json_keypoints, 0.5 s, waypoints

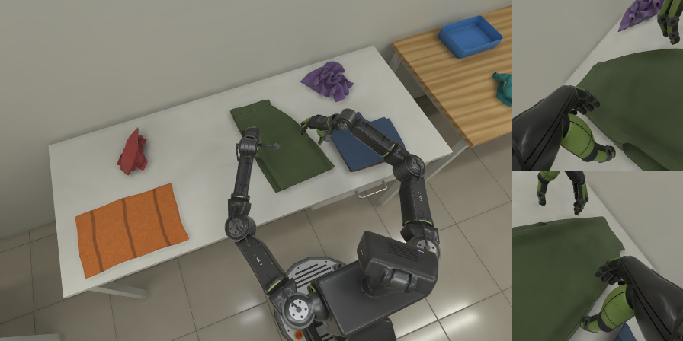R 646 -162 889, -1 7 -100, 87 49 2, 73, tips 15 3 124, 21 91 126, 4 90 125, -13 92 122, -27 92 108. L 708 74 886, 6 -6 -100, -90 43 -8, 73, tips 15 -2 124, 21 -90 126, 4 -91 125, -13 -91 121, -27 -93 108. Base. Camera 66 320 2066, 40 -15 -90, -39 -92 -2
{"right": {"points": [648.2, -170.6, 1008.4, 606.1, -184.9, 887.6, 686.8, -139.0, 889.8], "thumb": [14.8, 2.6, 124.5], "index": [21.3, 90.9, 125.5], "middle": [3.9, 90.3, 125.4], "ring": [-12.8, 91.5, 122.0], "little": [-27.4, 92.4, 108.1]}, "left": {"points": [701.0, 81.6, 1005.4, 666.3, 94.4, 882.0, 750.3, 54.4, 889.6], "thumb": [15.1, -2.4, 124.4], "index": [21.1, -90.4, 125.7], "middle": [4.1, -91.0, 125.5], "ring": [-12.5, -91.0, 121.3], "little": [-27.3, -92.6, 108.0]}, "base": [0.0, 0.0, 0.000]}

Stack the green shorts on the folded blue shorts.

{"right": {"points": [706.4, -157.3, 973.4, 658.0, -149.3, 854.4, 750.5, -141.0, 853.6], "thumb": [14.8, 2.6, 124.4], "index": [21.3, 91.0, 125.5], "middle": [4.0, 90.4, 125.3], "ring": [-12.7, 90.9, 121.8], "little": [-27.3, 92.6, 108.1]}, "left": {"points": [706.5, 80.0, 980.1, 657.0, 73.5, 861.4, 749.8, 65.5, 859.7], "thumb": [15.1, -2.5, 124.4], "index": [21.0, -90.6, 125.7], "middle": [4.1, -91.2, 125.5], "ring": [-12.5, -90.2, 121.7], "little": [-27.2, -92.2, 107.9]}, "base": [0.2, 0.0, 0.000]}
